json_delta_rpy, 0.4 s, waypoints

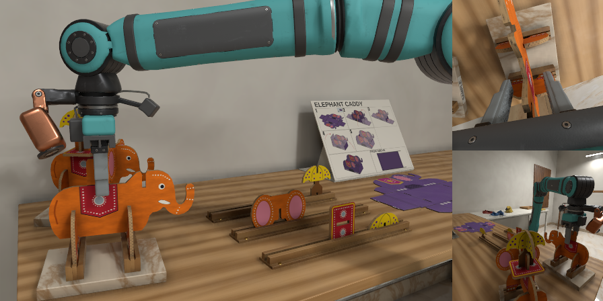R 629 548 161, 0 0 -100, -94 33 0, 44. Camera 19 754 348, 77 -60 -20, -61 -79 2

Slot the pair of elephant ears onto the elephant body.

{"arm": {"position": {"x": -1.0, "y": -7.0, "z": 60.7}}}
